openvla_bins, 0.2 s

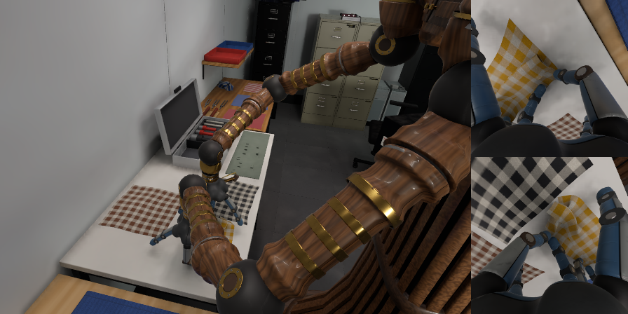R -98 226 1090, -6 85 52, -21 50 -84, 0, tips 0 -9 180, 118 0 176, 0 9 180, -116 0 177. L -140 330 964, -6 85 52, -21 50 -84, 30, tips 0 25 179, 146 0 158, 0 -25 179, -146 0 157. Base. Camera 1640, 6 -85 -53

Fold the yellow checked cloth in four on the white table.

128 128 128 128 128 128 0 128 128 128 128 128 128 128 128 128 128 128 128 128 129 129 128 128 128 40 128 128 128 128 128 128 128 128 128 128 128 128 128 128 128
